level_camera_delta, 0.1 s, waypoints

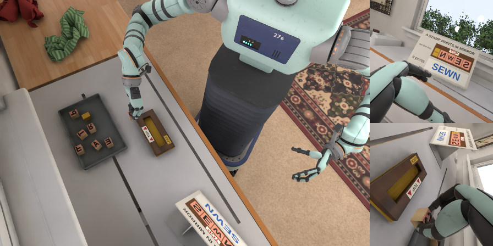R -157 813 419, -34 92 -19, 41 -4 -91, 14, tips 13 21 104, 13 58 105, 5 37 59. L 398 791 236, -92 36 14, 18 9 98, 81, tips 13 10 103, 18 -89 104, 3 -89 105. Base. Camera 1673, 4 90 43, 100 -4 0

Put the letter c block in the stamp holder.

R516501501500542500497t500502499i500498500m500500500 L501500500500500500500 B500501501
